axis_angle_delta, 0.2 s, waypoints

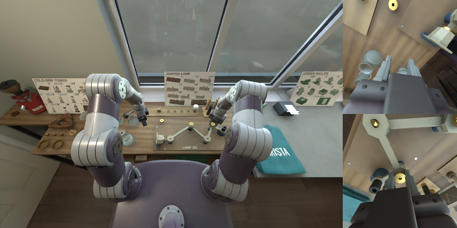R 444 -308 97, -1 -1 -100, 64 77 -1, 29. L 436 189 150, -1 0 -100, -93 -36 1, 44. Base. Head 0 54. Camera 16 -1 825, 58 0 -81, 0 -100 0

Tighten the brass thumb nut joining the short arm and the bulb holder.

right position: 0.0 -0.2 -0.4; rotation: 0.00 -0.22 -0.98 0.5; gripper: 0.0
left position: 0.0 0.1 0.0
base: 0.0 -0.1 0.0
